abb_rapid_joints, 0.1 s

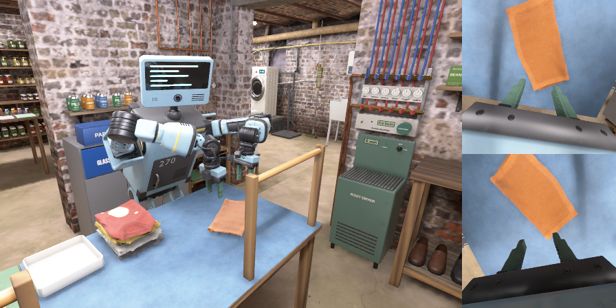R joints 149 21 -119 98 121 -66 -28, 498 -70 977, -1 11 -99, 100 2 -1, 54. L joints 131 33 -94 102 103 -84 -20, 495 110 978, 0 -12 -99, -100 -2 0, 54. Torso joints 386. Base. Camera 1246 -726 1478, -67 67 -32, 71 71 1
T_ROB_R: MoveAbsJ [149.3,21.5,-118.9,98.2,120.7,-66.0,-27.6], vmax, fine, tool0;
T_ROB_R: g_MoveTo 54.1;
T_ROB_L: MoveAbsJ [130.5,33.4,-93.9,102.5,102.8,-84.1,-20.4], vmax, fine, tool0;
T_ROB_L: g_MoveTo 54.2;
Set_torso [386.0];
Set_base [0.0,0.0,0.0];

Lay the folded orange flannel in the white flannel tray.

T_ROB_R: MoveAbsJ [150.3,21.0,-119.8,101.2,120.0,-63.1,-18.0], vmax, fine, tool0;
T_ROB_L: MoveAbsJ [129.1,31.5,-93.3,98.6,102.6,-84.8,-28.9], vmax, fine, tool0;
Set_base [-0.1,0.0,0.0];
